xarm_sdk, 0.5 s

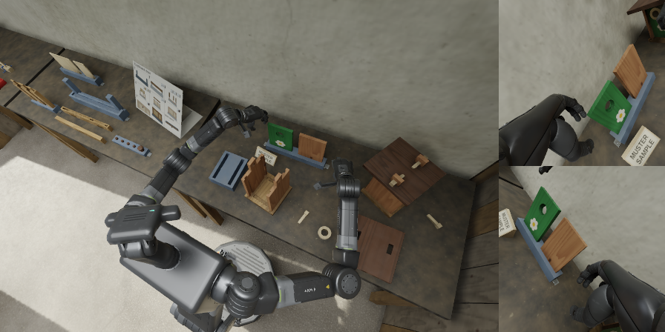R 606 -309 182, 22 1 -98, 87 46 20, 42, tips 15 18 125, 24 75 126, 6 76 125, -10 40 66, -21 39 60. L 643 85 255, 18 2 -98, -90 41 -15, 42, tips 15 -19 124, 24 -75 125, 6 -75 125, -10 -40 66, -21 -39 59. Base. Camera 65 -346 1251, 33 32 -89, 49 -86 -13
right.set_servo_cartesian([605.8, -308.7, 182.0, 168.6, 5.4, 116.9])
right.set_gripper_position(373)
right.move_thumb(14.8, 18.3, 124.5)
right.move_index(24.2, 75.4, 125.7)
right.move_middle(6.3, 75.5, 125.4)
right.move_ring(-9.9, 40.1, 65.9)
right.move_little(-21.4, 39.1, 59.8)
left.set_servo_cartesian([642.7, 85.2, 255.4, -171.1, 5.1, -114.0])
left.set_gripper_position(368)
left.move_thumb(15.0, -18.7, 124.1)
left.move_index(23.7, -75.0, 124.9)
left.move_middle(6.2, -75.5, 125.1)
left.move_ring(-9.8, -40.1, 65.9)
left.move_little(-21.1, -39.5, 59.5)
base.move(0.0, 0.0, 0.0)

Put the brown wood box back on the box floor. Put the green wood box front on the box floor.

right.set_servo_cartesian([604.7, -307.6, 182.9, 168.6, 5.5, 116.9])
right.set_gripper_position(376)
right.move_thumb(14.9, 17.9, 124.5)
right.move_index(24.1, 75.4, 125.6)
right.move_middle(6.3, 75.0, 125.4)
right.move_ring(-9.9, 40.1, 66.7)
right.move_little(-20.4, 39.0, 59.6)
left.set_servo_cartesian([641.6, 86.8, 255.7, -171.0, 5.1, -114.0])
left.set_gripper_position(367)
left.move_thumb(15.2, -18.5, 124.1)
left.move_index(23.6, -74.6, 124.8)
left.move_ring(-9.9, -40.0, 65.9)
left.move_little(-20.8, -39.5, 59.6)
base.move(43.7, -32.6, 3.1)
